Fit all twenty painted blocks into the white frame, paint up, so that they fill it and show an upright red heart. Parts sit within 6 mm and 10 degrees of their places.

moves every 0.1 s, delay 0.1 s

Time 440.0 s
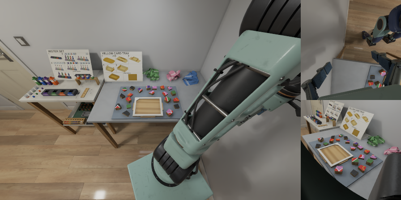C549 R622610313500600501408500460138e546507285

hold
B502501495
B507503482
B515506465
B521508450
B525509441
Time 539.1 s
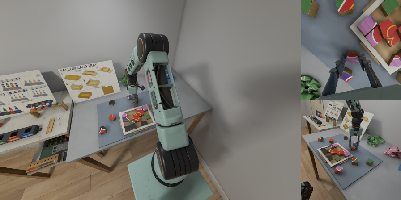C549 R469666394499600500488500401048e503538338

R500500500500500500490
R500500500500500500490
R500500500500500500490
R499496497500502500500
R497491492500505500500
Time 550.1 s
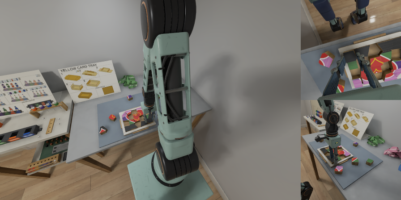C549 R499665345499600500406499465041e509514312

R500501500500499499510
hold
R500501499500500500500
hold
R500498500
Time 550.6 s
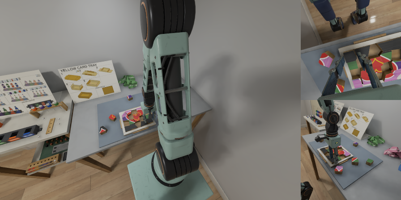C549 R499665345499600500406499465051e509515312

R500494500
R500491501
R501489500500499500500
R507492502500495500514
R518496504500488500500
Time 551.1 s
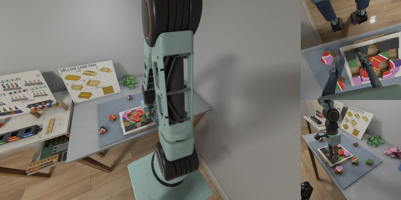C549 R500661345499600500407499463052e510513309

R528499506499480500500
R537500508500475500500
R537501508500474500500
R533502506500477500500
R524501505500483500500
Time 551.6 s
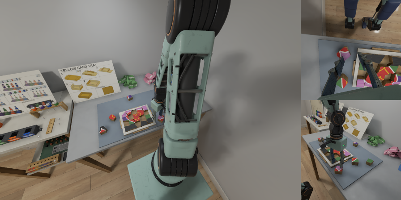C549 R517661349499600500429499429058e522512310

R514501503500490500500
R506501502
R501501501501499499500
hold
hold
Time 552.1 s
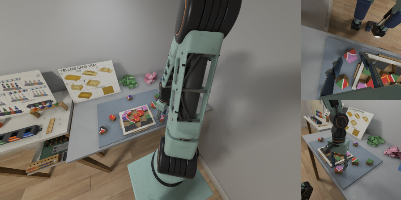C549 R522661350499600501439500421066e527513311

hold
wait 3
R501506500
R502511500499500500500
R501510501
R500506501
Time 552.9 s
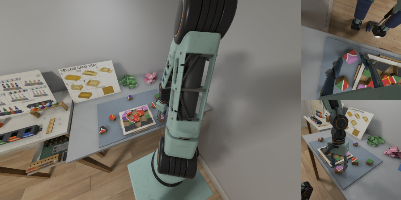C549 R523664350499600500439500421066e527514313

hold
hold
hold
R500500500500500500460
R500500500500500500460
R500500500500500500460
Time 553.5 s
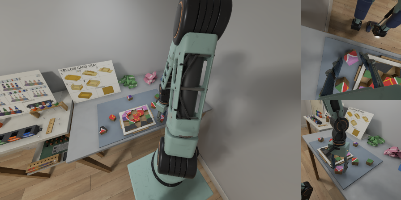C549 R523665350499600500439500421064e527515315

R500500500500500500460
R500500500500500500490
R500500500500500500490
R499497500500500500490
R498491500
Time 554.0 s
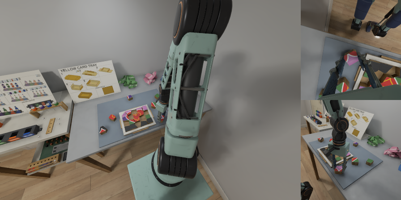C549 R523665350499600500439500421048e527515315

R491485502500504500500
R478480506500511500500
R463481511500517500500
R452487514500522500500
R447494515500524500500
